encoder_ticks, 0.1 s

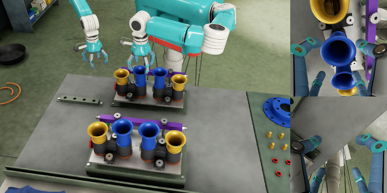R joints 92 56 -89 104 -83 76 36, 456 -196 144, 0 0 -100, -88 -48 0, 81, tips 0 -47 123, 47 0 123, 0 47 123, -47 0 123. L joints 95 40 -71 98 -80 93 -38, 432 82 227, -1 1 -100, -44 -90 -1, 81, tips 0 47 123, 47 0 123, 0 -47 123, -47 0 123. Torso joints 435. Base. Camera 1160 652 916, -58 -43 -69, -60 80 0
3092,2684,1041,3233,1109,2910,2460,81,0,-47,123,47,0,123,0,47,123,-47,0,123,3124,2499,1237,3163,1136,3108,1614,81,0,47,123,47,0,123,0,-47,123,-47,0,123,435,0,0,2048

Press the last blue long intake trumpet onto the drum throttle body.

3092,2683,1041,3233,1109,2910,2461,81,0,-47,123,47,0,122,0,48,123,-47,0,123,3150,2549,1269,3194,1183,3145,1615,81,0,47,123,47,0,123,0,-47,123,-47,0,123,435,0,0,2048
